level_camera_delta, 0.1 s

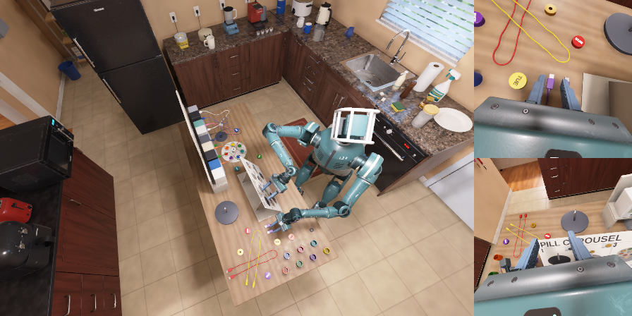R 89 1180 483, -71 60 -37, -47 -1 88, 57. L 134 1437 334, -62 75 -24, -36 0 93, 31. Base. Camera 1508, -7 84 53, 100 8 0

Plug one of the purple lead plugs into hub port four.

R500500498500501499500 L499509496500500501500 B500500500
